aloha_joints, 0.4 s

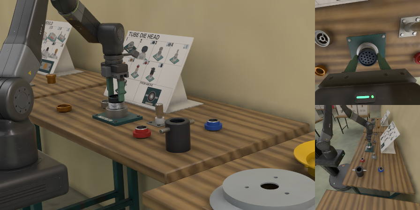R joints -30 41 83 0 56 30, 541 200 84, 0 0 -100, 0 -100 0, 57. Torso joints 417. Base. Camera -432 -1356 523, 58 78 -25, 80 -60 -4
[-0.520, 0.722, 1.450, 0.000, 0.969, 0.519, 0.52, 0.417, 0.000, 0.000, 0.000]

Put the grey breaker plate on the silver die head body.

[-0.520, 0.731, 1.452, 0.000, 0.959, 0.520, 0.43, 0.417, 0.000, 0.000, 0.000]
